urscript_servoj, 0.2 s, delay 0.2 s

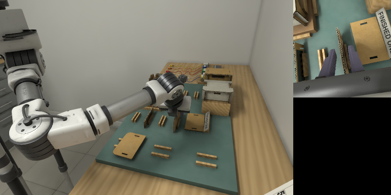R joints 70 75 -85 99 -79 69 -43, 778 -55 74, 23 56 -80, 92 -39 0, 26. Torso joints 648. Base. Camera 642 -668 481, 3 88 -47, 100 -6 -7
servoj([1.2181, 1.3118, -1.4884, 1.7247, -1.3861, 1.1982, -0.7494])
rq_move(194)
set_torso([0.648])
set_base([0.000, 0.000, 0.0000])

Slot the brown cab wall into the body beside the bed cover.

servoj([1.2196, 1.3025, -1.4984, 1.7224, -1.3936, 1.1904, -0.7561])
rq_move(254)
set_base([0.000, 0.000, 0.0001])
